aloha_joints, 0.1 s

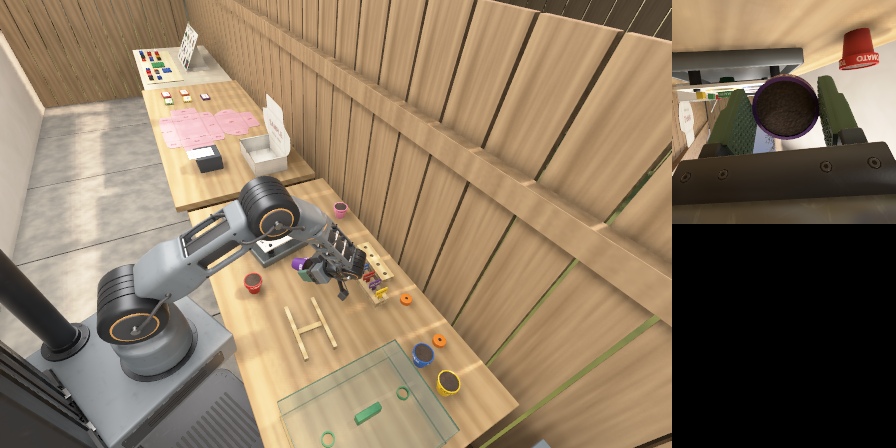R joints 26 56 91 45 69 27, 493 -77 900, -4 76 -65, -100 -8 -4, 56. Torso joints 577. Base. Camera -15 -493 1691, 62 41 -67, 59 -80 6
[0.462, 0.976, 1.595, 0.782, 1.212, 0.472, 0.60, 0.577, 0.000, 0.000, 0.000]

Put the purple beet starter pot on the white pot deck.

[0.412, 0.897, 1.599, 0.752, 1.252, 0.343, 0.53, 0.577, 0.000, 0.000, 0.000]
